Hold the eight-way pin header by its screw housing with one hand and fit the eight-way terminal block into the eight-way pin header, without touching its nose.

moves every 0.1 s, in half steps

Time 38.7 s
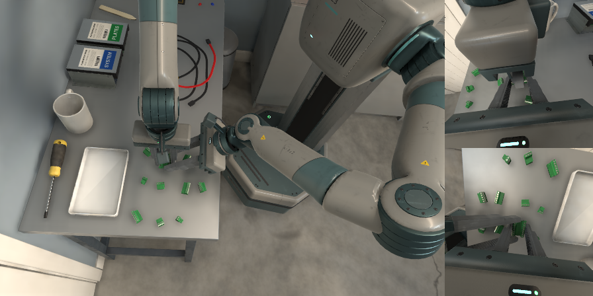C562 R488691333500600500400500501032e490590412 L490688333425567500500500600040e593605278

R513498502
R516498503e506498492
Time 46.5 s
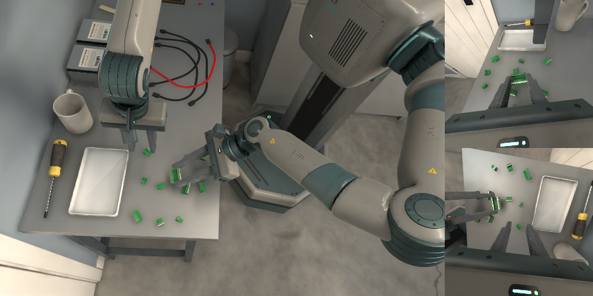C562 R475671333500600500400500501040e490584416 L498688320428567482475499597040e597607276

L574506391499438498500e530516483
L572510396499440498500e523518488
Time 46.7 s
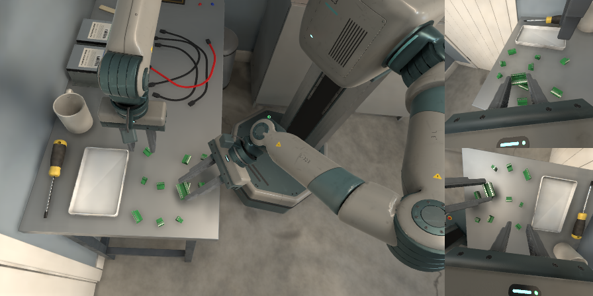C562 R475671333500600500400500501040e490584416 L502689313431567472462499592040e600609274

L560518417499450498500e516520490
L544526438500462500500e507524495
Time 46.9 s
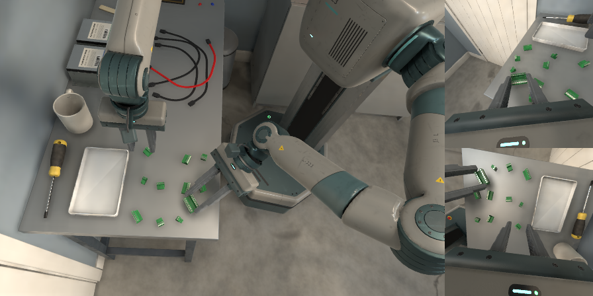C562 R475671334500600500400500501040e490583416 L509690304438568460445499584040e603610273

L526528465500476500500
L513526483
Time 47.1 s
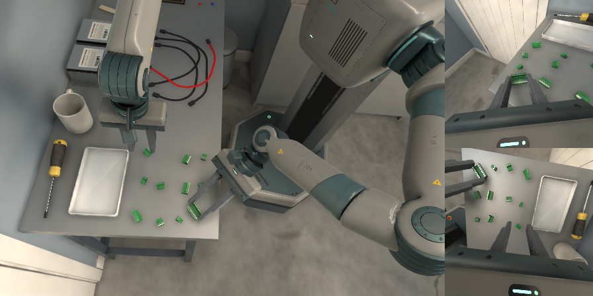C562 R475671334500600500400500501040e490584416 L511693301440568457440499580040e603612273

L505518496
hold
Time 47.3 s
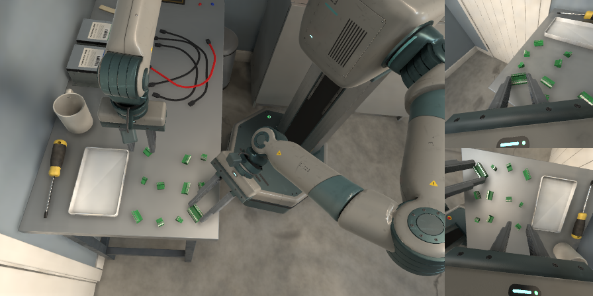C562 R475671334500600500400500501040e490584416 L511695300441568455439499579040e603614273

L501504504
hold
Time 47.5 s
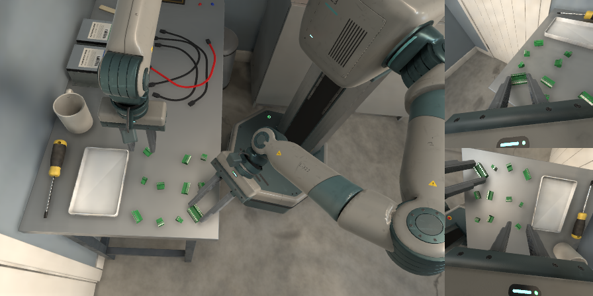C562 R475671334500600500400500501040e490584416 L511695300441567455439499579040e602614273

hold
L501502504500500500510
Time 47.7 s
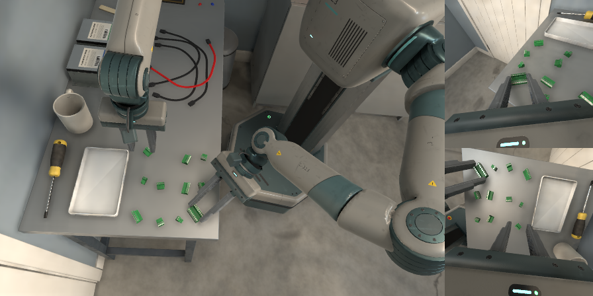C562 R475671334500600500400500501040e490584416 L511695300441567455439499579042e602614273

L501502504502500499509
hold
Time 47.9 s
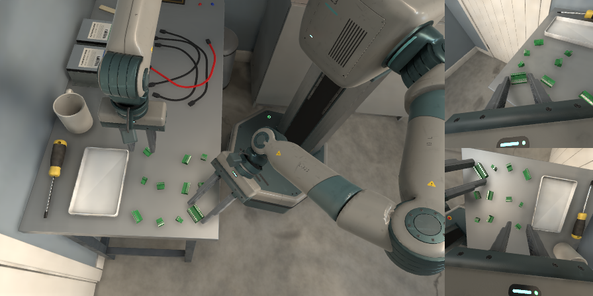C562 R475671333500600500400500501040e490584416 L511696300441568455439499579049e602615273

hold
L501494502
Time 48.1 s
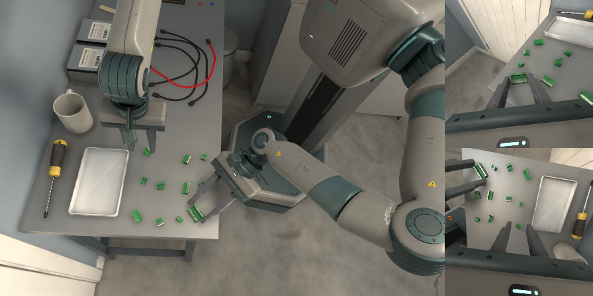C562 R475671334500600500400500501040e490584416 L511696300441568456439499579049e602615273

L503490503
L509482507
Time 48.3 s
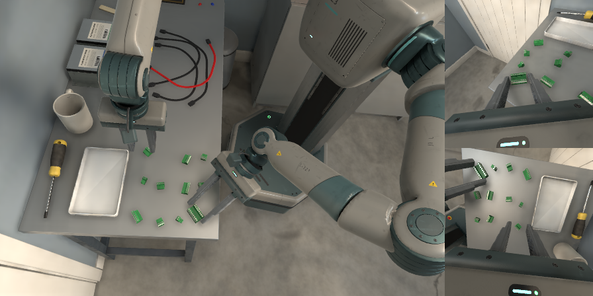C562 R475671334500600500400500501040e490584416 L512695300441568456439499579049e603614273

L515470512
L518452515
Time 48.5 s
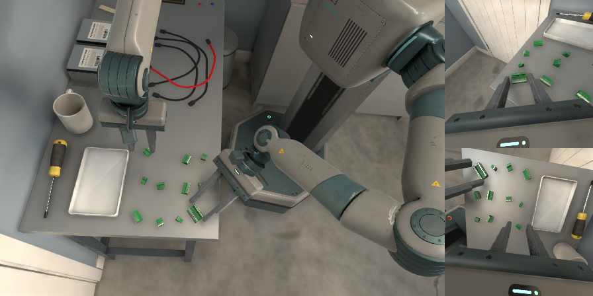C562 R475671334500600500400500501040e490584416 L513692301441568456439499579049e603613272

L523432517e510454499
L524418521e511444500
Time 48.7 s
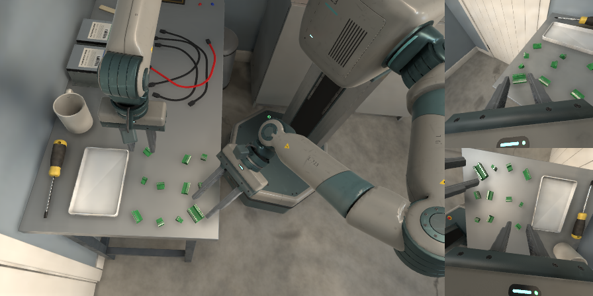C562 R475671333500600500400500501040e490584416 L515687302441568456439499579049e604610272

L527412522e511438502
L524422521
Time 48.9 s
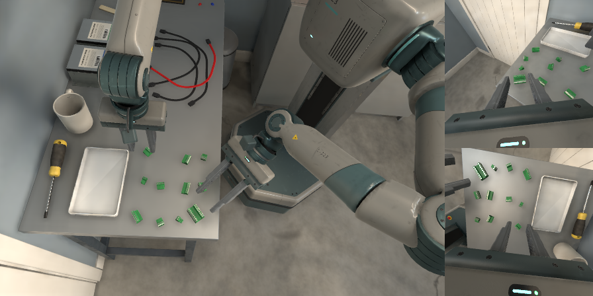C562 R475671334500600500400500501040e490584416 L517679304441568456439499579049e605605272

L518438515
L512460509
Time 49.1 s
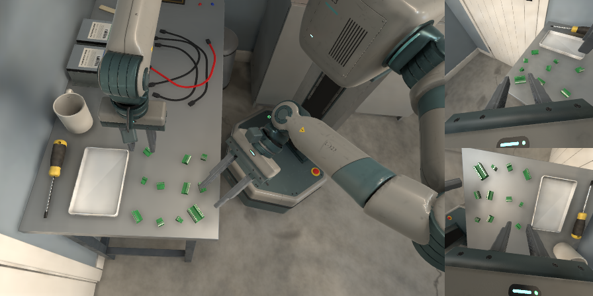C562 R475671334500600500400500501040e490583416 L518674305441568456439499579049e607601272

hold
hold
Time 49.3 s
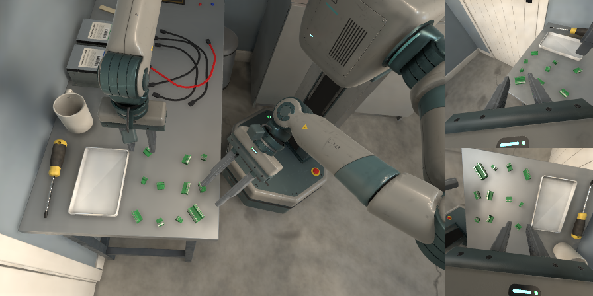C562 R475671334500600500400500501040e490584416 L519673305441568456439499579049e607600272

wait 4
L499498504
hold
